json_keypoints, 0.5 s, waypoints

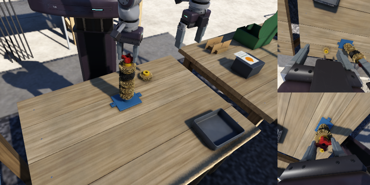R 308 199 1009, 0 0 -100, -30 -95 0, 49. L 263 437 1063, 0 1 -100, 48 -88 -1, 94. Base. Camera 900 192 1414, -70 7 -71, 3 100 7
{"right": {"points": [307.6, 198.7, 1129.0, 317.8, 231.5, 1008.9, 297.4, 165.7, 1009.0]}, "left": {"points": [262.1, 435.8, 1182.6, 289.9, 386.8, 1062.2, 235.2, 486.9, 1062.9]}, "base": [0.0, 0.0, 0.000]}

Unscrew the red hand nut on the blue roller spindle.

{"right": {"points": [307.4, 198.2, 1127.1, 320.0, 238.9, 1007.0, 294.6, 156.9, 1007.2]}, "left": {"points": [262.3, 436.0, 1182.5, 290.0, 387.0, 1062.2, 235.3, 487.0, 1062.8]}, "base": [-0.2, 0.0, 0.000]}
